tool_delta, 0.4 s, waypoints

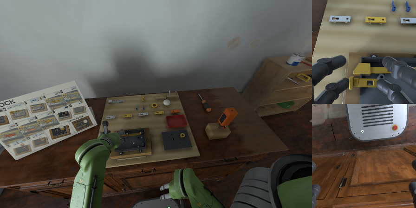R 102 733 84, 0 100 0, -100 0 -3, 126, tips 18 -74 147, 18 74 147, -18 74 147, -18 -74 147. L -210 559 304, -7 73 68, 99 -1 11, 49, tips 18 32 147, 18 -32 147, -18 -27 148, -18 27 149. Base. Camera 1618, 0 73 68, 100 0 0

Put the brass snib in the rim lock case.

L501500502500500500501t500500500i500500500m500508499r500492498 B500500500
